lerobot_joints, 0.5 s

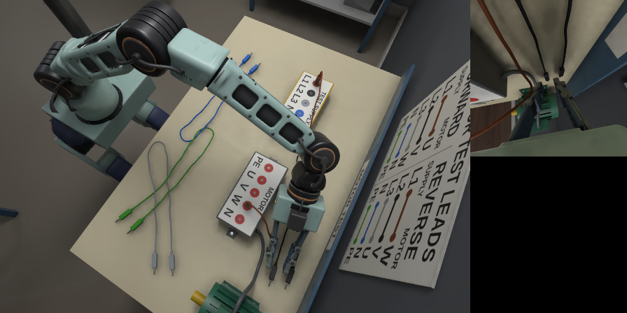R joints -14 54 -13 65 -43 63 -75, 704 -124 48, 16 -73 -67, 98 22 0, 28. Torso joints 233. Base. Camera 631 -142 700, -21 28 -94, 86 50 -5
{"j1.pos": -14.2, "j2.pos": 54.2, "j3.pos": -13.2, "j4.pos": 65.3, "j5.pos": -42.7, "j6.pos": 63.0, "j7.pos": -74.8, "grip.pos": 20, "t1.pos": 233.4, "forward.pos": 0.0, "left.pos": 0.0, "turn_left.pos": 0.0}

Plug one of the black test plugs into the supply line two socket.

{"j1.pos": -13.4, "j2.pos": 53.5, "j3.pos": -14.0, "j4.pos": 71.5, "j5.pos": -45.8, "j6.pos": 54.7, "j7.pos": -74.0, "grip.pos": 20, "t1.pos": 233.4, "forward.pos": 0.0, "left.pos": 0.0, "turn_left.pos": 0.0}
